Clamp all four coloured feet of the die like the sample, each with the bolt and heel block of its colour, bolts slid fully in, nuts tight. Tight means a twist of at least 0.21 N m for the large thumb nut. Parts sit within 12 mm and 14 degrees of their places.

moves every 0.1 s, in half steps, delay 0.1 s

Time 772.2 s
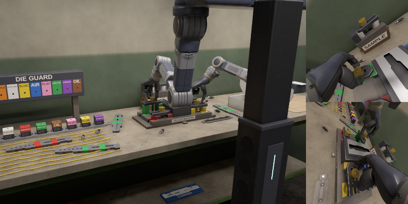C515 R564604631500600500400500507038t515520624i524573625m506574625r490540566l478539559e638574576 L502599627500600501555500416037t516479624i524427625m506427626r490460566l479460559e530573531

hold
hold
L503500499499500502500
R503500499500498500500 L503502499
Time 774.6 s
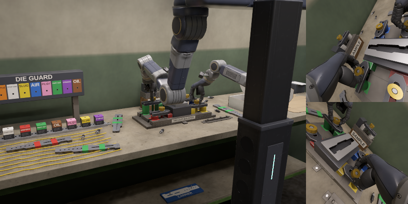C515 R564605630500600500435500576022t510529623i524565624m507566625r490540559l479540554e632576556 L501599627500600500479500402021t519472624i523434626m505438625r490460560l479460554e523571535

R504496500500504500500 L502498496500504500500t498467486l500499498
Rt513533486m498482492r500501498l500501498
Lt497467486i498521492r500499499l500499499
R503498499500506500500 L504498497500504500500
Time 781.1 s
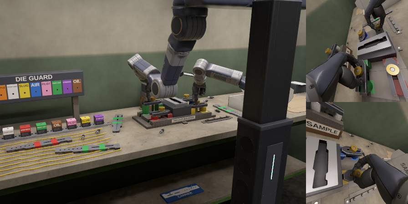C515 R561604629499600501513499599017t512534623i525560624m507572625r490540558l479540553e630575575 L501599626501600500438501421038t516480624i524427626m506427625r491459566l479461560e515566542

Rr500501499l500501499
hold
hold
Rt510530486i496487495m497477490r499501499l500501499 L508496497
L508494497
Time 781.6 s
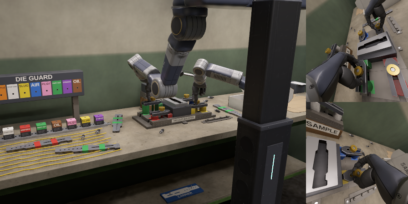C515 R561604629499600500514500599017t512533623i525560624m508572625r490542557l478541551e630575575 L501599627501600500438500421038t516480624i524427626m506427625r491459566l479461560e515566542

hold
R516498499
L505498498
Rt509528488m500478491r500501500 Lt499500500i500501500m500501500
Rt504514496i498494498m500489497 Lt499496500i500505500m500505500
Rt499500500i500501500m499500500r500499500 L507500499501498503500i500505500
Rt500499500i500502500m499501500r500499500 Lt500495500i500506500m500505500
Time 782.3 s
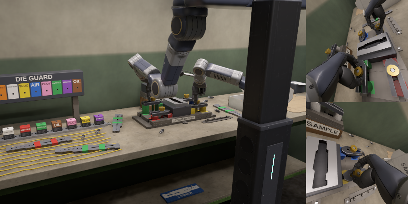C515 R561604630499600500513500599018t514533623i525560625m506571625r490543556l478542551e630575575 L501599626501600500438500422036t515480624i524429626m506428625r491459566l479461560e515566542

Rt500498500i500502500m499502500 L506498501500498500500t500496500i500506500m500505500
Rt500497499i499502499m500503499 Lt500496500i500506500m500505500
Rt500490500i499508500m500508500r500499502l500499502 L503498499500502500500t500499500i500506500m500505500
R504492497t500487500i498510499m501506500r500499504l500499503 Lt501500500i500506500m500500499
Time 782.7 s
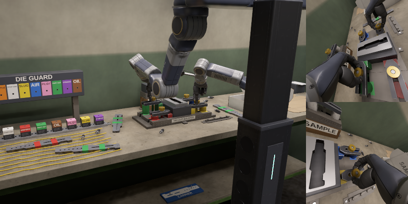C515 R563604630499600500515500599026t514529624i526566625m505574625r490542556l478542551e630575575 L502599627500600500439500421026t515476625i524436626m506434626r491459566l479461560e516566542

R501478498t501490501i497510500m501501500l501498506e500494522 Lt501489497i499504498m500504498l500500499
R499470497t501496501i498504500m501496500r500499506l501499504 L501500498500518500500t502475493i498510496m499510496r499500497l500500497
R499470497i500500501 L501500498500548500500t503467488i497514494m499515494l501500497
R499480497t500501500r500500504l500500502 L501498498500570500500t502474491i498512495m499512495r500500497
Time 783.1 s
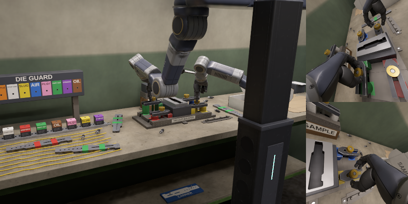C515 R563600630500600500515500599045t515517624i523577625m506578625r490541561l478540556e630574578 L502599627500600500434500425022t515474624i524438625m506436625r490459565l478461559e515565543

R500490500r500500502 L501498498500574500500t499472490i498514495m500512495r500500497l501499498
Ri500499500r500500502l500500502 L503498499500574500500t496470489i498517494m500512495l501499498
L504498497500576500500t492467487i498520493m500513495r500500497l500500498
L503496495501556498500t488467486i498521492m501512495r500500497l500500498
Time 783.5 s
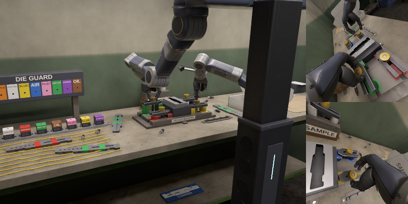C515 R563598630500600500515500599042t515518624i524576626m506575625r490540565l478540558e629573580 L502599627500600500405500467019t526472624i523436626m505439624r490460561l479460555e507555554

Rl501499501 L502496496501526498500t485468486l500500498
L502496496t482469486m502513493r500499497l500499498
hold
Lt479469486i495519493m501513494l500499498
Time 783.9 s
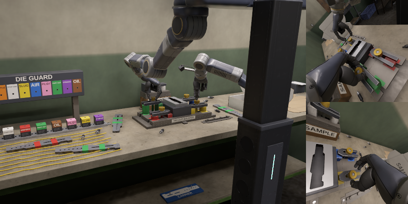C515 R563598630500600500515500599042t515518624i524575626m506575625r490540566l479539559e629573580 L502599627501600500400501491016t530469623i526438625m505439624r490459558l479460553e504548559

hold
L500496504t483470486i497513495m499516493r500499499l500499499
R504502505
R506502506
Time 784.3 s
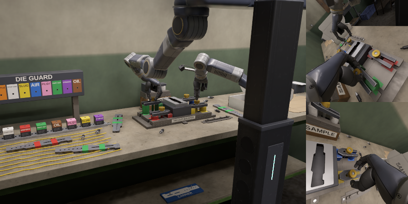C515 R563597629500600500515500599042t515518624i524575626m506575625r490540566l479539559e629573580 L502599625501600499400501492015t522469624i523442624m507436625r490459556l478459551e504548559

hold
hold
R501498503500498500500 Lt488471487i498511495r499499500
R495492513500488500500 Lt495487496i499505498m500508497r500499500
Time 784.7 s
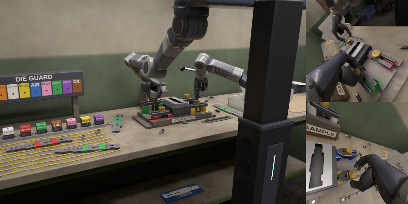C515 R563598629500600500515500599042t515518624i524575626m506575625r490540566l479539559e630573579 L502599625501600499400501492015t522469624i524442624m507436625r490458556l478458551e504548559

R489486526500474500500 Lt500501500i500499500m500500501r500501500
R484478535500462500500 Lt499502500i500499500m500499500r500501500
R480474542500454500500 L501498507504502502500t498502500i500498500m500497500
R478472545500450500500 Lt497503500i499497500m500496499
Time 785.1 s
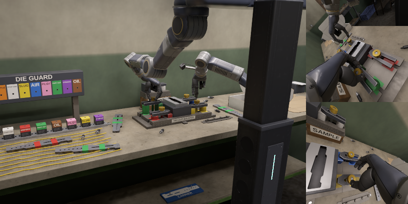C515 R561595634500600500498500600042t515518624i524575626m506575625r490540566l479539559e631573582 L502599626501600499400501492019t526471624i525439625m507435626r490458556l478458551e504548559

R478472545502448501500e514482546 L501492503502500501500t493508500i500490500m500492499r500500502l500501502
R478470545501448503500 L502470501t491515500i499481500m500487500r500501503l500501503
R479472543499450502500 L501446498500496500500t492513500i499483500m500490500r500501507l501502506
R478478542500450500500 L498440487500482500500t496506500i499492500r500501506l500501504
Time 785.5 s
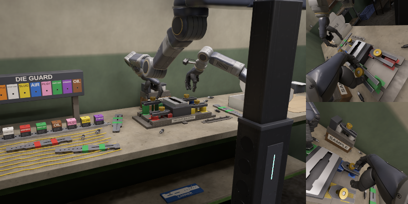C515 R556589645500600500460500592042t515518624i524575626m506575625r490540566l479539559e633569592 L502597627500600500400500493038t519480624i524428625m507426625r490459558l478459553e504548560

R480494539502452501500 L494446472501468498500l500500503
R487536525501468503500 L491464461500456496500i500502500r500500502l500500502
R495572509 L491480457500446496500t500499500r500500502
R499558497500496500500 L490488454500442496500r500500502
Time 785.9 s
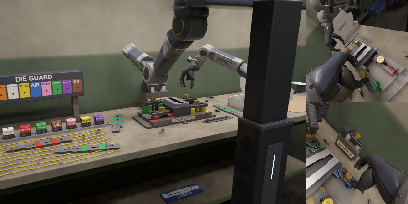C515 R552590653500600500433500574042t515518624i524575626m506575625r490540566l479539559e634565599 L501586623502600501404502472051t515486624i523420625m507420625r490460564l478460557e505555553

L490488454502442496500l501500501
L490486454502444496500
R501500498 L491488457502444496500
L491488457504444497500l500501501
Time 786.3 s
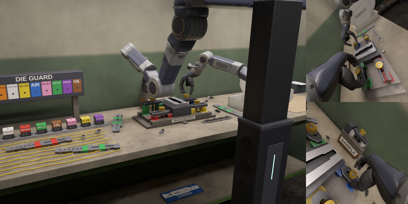C515 R551597653500600500432500573042t515518624i524575626m506575625r490540566l479539559e635566596 L498583613504600503425505434050t515486624i523421625m507420625r490460566l479460559e512566540

L491488457504442497500
L492486455504442497500
L492486455503444499500
L492488455503444499500
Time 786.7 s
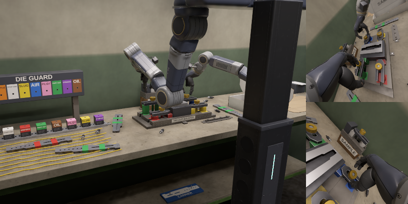C515 R551597653500600500432500573042t515518624i524575626m506575625r490540566l479539559e635566596 L496581604504600508460509409050t515486624i523421625m507420625r490460566l479461560e521573528

L491488457504444500500
L491488457504444500500
L494488456504444500500
L494488456504442500500
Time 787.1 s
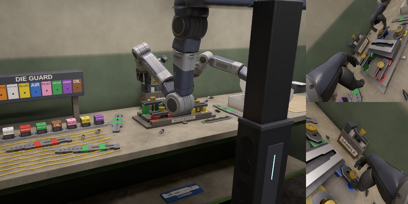C515 R551597653500600500432500573042t515518624i524575626m506575625r490540566l479539559e635566596 L494578595500599512501512401050t515486624i523421625m507420625r490460566l479461560e531576516

L493488458504444502500
L495490466502456501500
L497492476502468501500
L499496486502482501500
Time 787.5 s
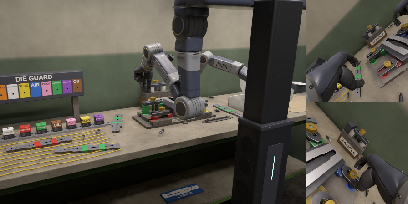C515 R551597653500600500432500573042t515518624i524575626m506575625r490540566l479539559e635566596 L492576586494599514539515409050t515486624i523421625m507420625r490460566l479461560e538577505

L501498494500494500500
L501500498
hold
hold
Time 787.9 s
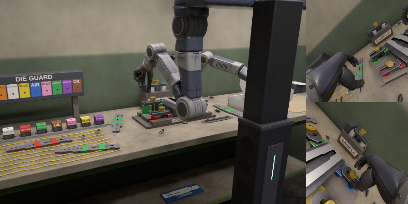C515 R551597653500600500432500573042t515518624i524575626m506575625r490540566l479539559e635566596 L492575585493599513547515413050t515486624i523421625m507420625r490460566l479461560e539576504

hold
L499500497
L496502498
hold
hold
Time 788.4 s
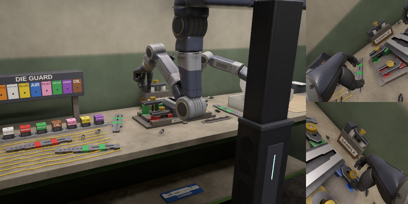C515 R551597653500600500432500573042t515518624i524575626m506575625r490540566l479539559e635566596 L492576585493599513547515413050t515486624i523421625m507420625r490460566l479461560e539576504

R501508498t500501500i500498500m500498500
R502518496t500503500i499497500
R502522496t501508499i499495499m500496499r500500498l500500498
R501518498t500501500i500500499m500499500r500500501l500500501e504498500
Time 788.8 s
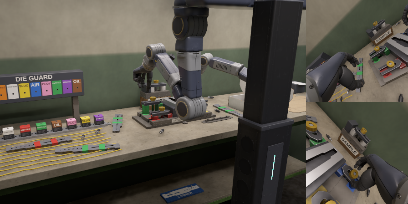C515 R551600653500600500432500573038t515520624i524573626m506574625r490540566l479539559e635567595 L491576585493599513547515413050t515486624i523421625m507420625r490460566l479461560e539576504

R501510498i500501500r500500501l500500501
Rr500500501
Rm500501500
hold
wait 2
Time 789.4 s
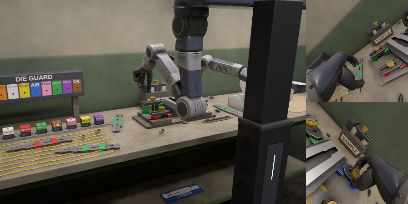C515 R551602653500600500432500573038t515520624i523573625m506573625r490540566l479539560e635567595 L491576585493599513547515413050t515486624i523421625m507420625r490460566l479461560e539576504

Rt500505500i500495500m500495500
hold
R503498499i500495500m500495500
Rt500504500i500495500m500495500
Ri500499500m500495500
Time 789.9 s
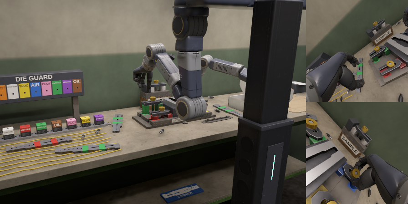C515 R552602653500600500432500573028t515525624i523568626m506568625r490540566l479539560e635567595 L491576585493599513547515413050t515486624i523421625m507420625r490460566l479461560e539576504

R501498498t500499500i500498500m500499500
Rt501512497i499492498m500494498r500500498l500500499
Rt502525492i498486496m499488495r500500497l501500497
Rt502525492m499488495r500500497
Rt502526491i498485495m499487494r500500497l501501497
Rr500500497
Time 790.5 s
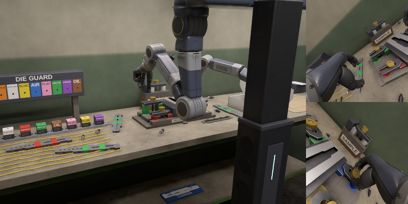C515 R551602653500600500432500573023t515528624i523566626m506566625r490540564l479539557e635567595 L491576585493599513547515413050t515486624i523421625m507420625r490460566l479461560e539576504

R501498498500498500500t503527490m500486494r500500497l500500498
Ri498485495r500500497l500500498
R503498499500502500500t503528489i498484495l500500498
Rr500501497l500501498
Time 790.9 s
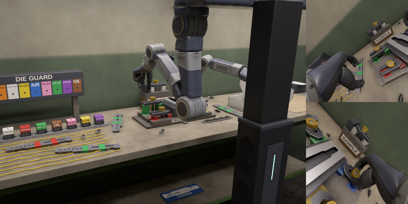C515 R551602653500600500431500573023t515528624i524566625m506566625r490540560l479540554e635567595 L491576585493599513547515413050t515486624i523421625m507420625r490460566l479461560e539576504

R501498498t503529489m499485494l500501498
R501498498500516500500t503530489i498483495l500501498
R501498498500546500500t503530488i498483494r500501499
R503498499500568500500t504532487i497482494m500484493l500501499
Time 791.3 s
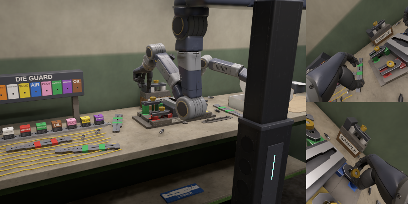C515 R551602653500600499439501579022t514528624i524565625m505566625r490541557l478541552e635567595 L491576585493599513547515413050t515486624i523421625m507420625r490460566l479461560e539576504

R504498497501574498500t506534486m500482492r499501499
R505498498501576498500t509534486m499480491r499501499
R507498499500576500500t512533486r500501499
R510498498500560500500t515533486r500501499
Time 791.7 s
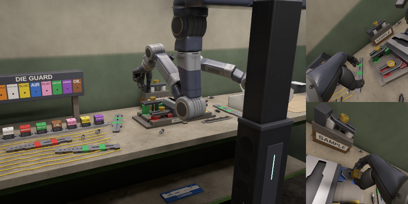C515 R550602653500600500481500598021t507530623i524562625m507568626r490542556l478542551e626568594 L491576585493599513547515413050t515486624i523421625m507420625r490460566l479461560e539576503

R510496498501532498500t517532486
hold
Rt519532486i496485494m501478490
hold
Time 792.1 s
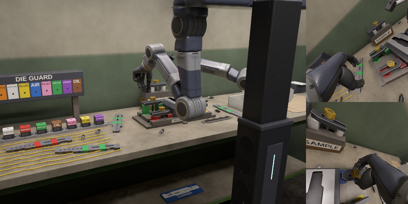C515 R550602653500600501507499600019t506531622i525562625m505568626r490543556l478542551e621566596 L491576585493599513547515413050t515486624i523421625m507420625r490460566l479461560e539576503

R511498501498502499500t510517495i497492497m500488496
R509498500t499500500i499500500m498499500
Rt498499500i499501500m498501500
Rt499498500i499502500m499502500
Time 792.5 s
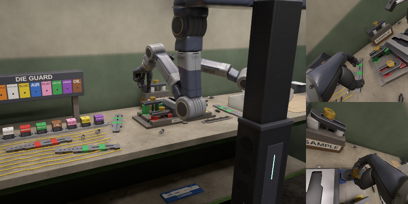C515 R551602653500600500507500600022t506529623i527564625m506569626r490543556l478542551e621566596 L491576585493599513547515413050t515486624i523421625m507420625r490460566l479461560e539576503

Rt500497499i499502499m499504499
Rt502492500i499507500m499508500r500499502l500499501
R502486496t506486501i499515500m500511500r500497503l500500503e501494512
R497464496t507489501i498513500m501507500r500498506l500499503
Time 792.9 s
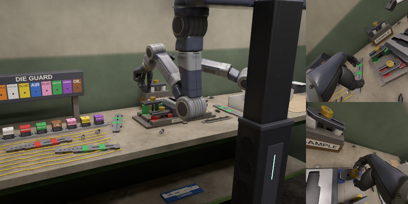C515 R552601653500600500508500600035t507523623i526571625m505575626r490542557l478541552e621566596 L492576585493599513547515413050t515486624i523421625m507420625r490460566l479461560e539576503

R505444494500496500500t506494501i498506500r500499504l501498506
R523436487503490499500i499500500m501500500
R547440479504480500500r500500502l500500503
R571454467507468499500t501500500r500500502l500500502
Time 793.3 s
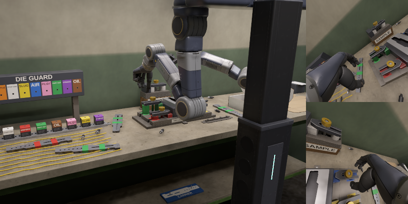C515 R555590652500600501503499600050t514514624i524580625m506580626r490540562l478539558e622565598 L491576585493599513547515413050t515486624i523421625m507420625r490460566l479461560e539576504

R586464462511462501500r500500502
R588468458510462503500r500500502
R587468460508462502500r500500502
R584468461508460502500r500500502
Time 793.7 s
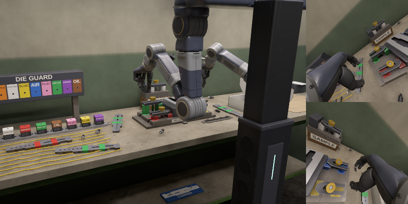C515 R573582644497600508476492597050t515515624i524579625m506580626r490540564l478539559e635573580 L492576585493599513547515413050t515486624i523421625m507420625r490460566l479461560e539576504

R574470467510466503500
R559476474508474502500
R538486484505484498500
R517496493
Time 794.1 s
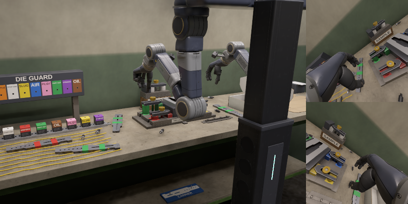C515 R587576638493599513455485588050t515515624i524579625m506580626r490540566l478539559e631577556 L491576585493599513547515413050t515486624i523421625m507420625r490460566l479461560e539576504

R505500498500498500500
hold
hold
hold
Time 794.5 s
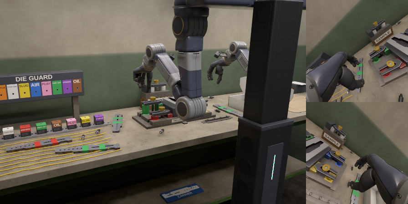C515 R588576638493599513454485587050t515515624i524579625m506580626r490540566l478539559e629576553 L491576585493599513547515413050t515486624i523421625m507420625r490460566l479461560e539576504

hold
hold
hold
hold
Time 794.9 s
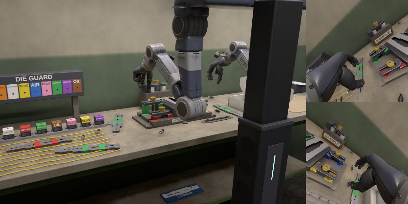C515 R588576638493599513454485587050t515515624i524579625m506580626r490540566l478539559e629576553 L491576585493599513547515413050t515486624i523421625m507420625r490460566l479461560e539576504

hold
hold
hold
hold
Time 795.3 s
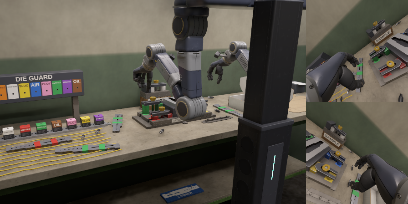C515 R588576638493599513454485587050t515515624i524579625m506580626r490540566l478539559e629576553 L491576585493599513547515413050t515486624i523421625m507420625r490460566l479461560e539576504

done
